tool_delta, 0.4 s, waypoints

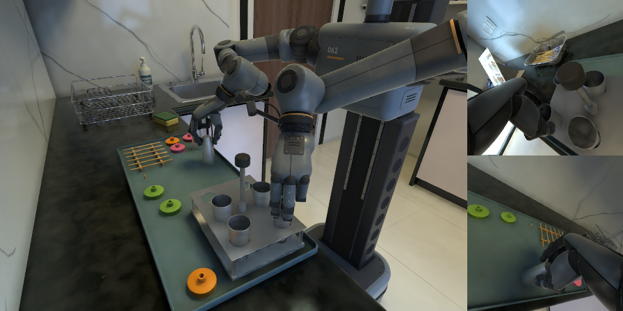R -87 343 732, 0 100 1, -100 0 2, 26, tips 17 25 124, 25 68 125, 6 68 125, -13 40 67. L 86 322 397, 2 100 0, 20 0 98, 33, tips 16 -20 124, 26 -69 125, 6 -70 125, -14 -43 56. Base. Camera 428, -1 48 88, 100 2 0

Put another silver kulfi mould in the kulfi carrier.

R500500500500500501480t500504500i500494500m500496500r500500500 L500501509500500500486t501483496i499507498m500509497r500500500 B500500500
